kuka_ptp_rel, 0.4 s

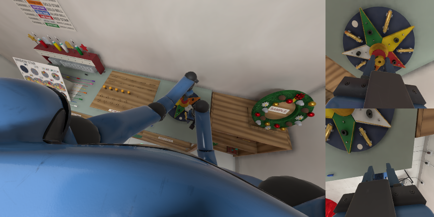R joints -18 0 110 0 -110 18, 412 -104 128, -1 0 -100, 0 -100 0, 37. L joints -24 38 54 0 -92 156, 600 -17 123, 0 1 -100, 75 66 0, 29. Torso joints 775. Base. Camera 92 17 881, 44 12 -89, 27 -96 0

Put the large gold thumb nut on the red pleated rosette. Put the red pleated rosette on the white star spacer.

L: PTP_REL {A1 -0.49, A2 2.52, A3 -4.67, A4 0.22, A5 2.36, A6 7.31}
L: GRIP(0.0)
